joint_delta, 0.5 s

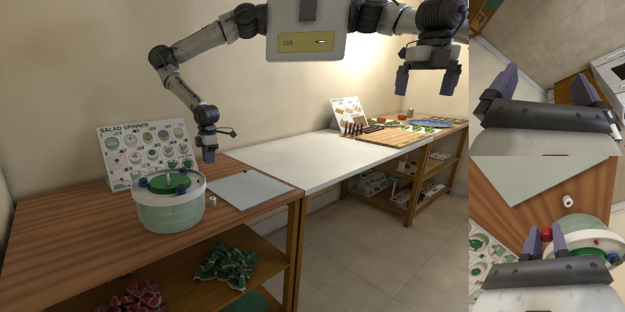R joints 29 67 -83 115 43 -58 117, 273 -352 171, 0 0 -100, 83 55 0, 21. L joints 59 56 -64 119 75 -98 58, 445 270 445, 0 0 -100, 0 100 0, 94. Torso joints 631. Base. Camera 1171 -83 498, -93 -17 -32, -18 98 -1

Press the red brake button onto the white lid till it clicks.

R586435551378629451516479 L500500500501500500500500 B500500500
